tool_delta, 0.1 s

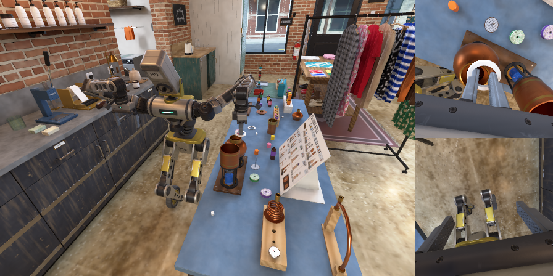R -442 470 956, 0 100 0, -96 0 29, 110. L 154 521 919, 2 100 0, -7 0 -100, 18. Base. Camera 751, -2 51 86, 100 4 0

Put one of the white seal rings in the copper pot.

R500500500 L470502504500499499502 B500500500
